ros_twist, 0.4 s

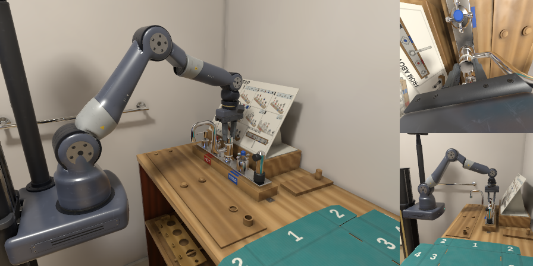R 615 42 155, 0 0 -100, -99 -14 0, 32. Base. Camera 51 -730 510, 46 82 -34, 87 -49 -1

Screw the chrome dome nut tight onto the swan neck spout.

twist: {linear: {x: 0.001, y: 0.000, z: -0.001}, angular: {x: 0.00, y: 0.00, z: -2.20}}
gripper: {position: 0.000}
cmd_vel: {linear: {x: 0.000, y: 0.000}, angular: {z: 0.000}}
